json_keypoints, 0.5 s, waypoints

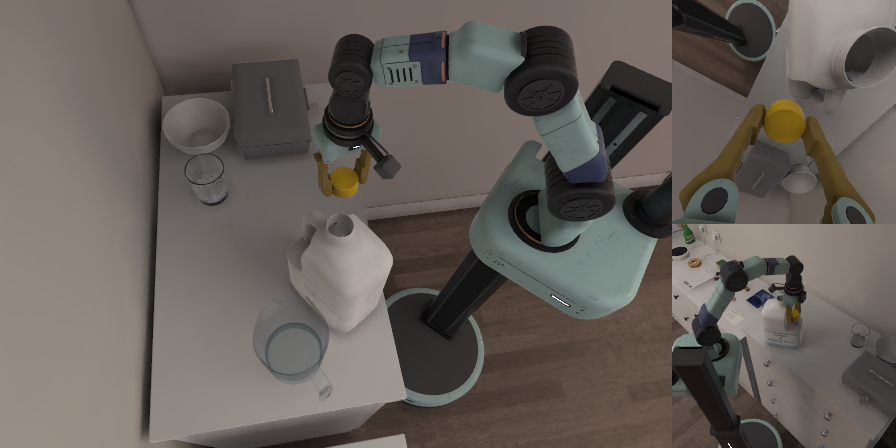R 208 -299 255, 0 1 -100, 87 -49 0, 46. Camera 558 -91 832, -42 -25 -87, -58 81 4
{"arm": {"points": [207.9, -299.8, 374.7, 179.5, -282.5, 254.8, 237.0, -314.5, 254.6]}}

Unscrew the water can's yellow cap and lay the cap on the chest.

{"arm": {"points": [160.2, -325.9, 236.1, 144.9, -295.7, 117.6, 171.4, -344.9, 114.9]}}
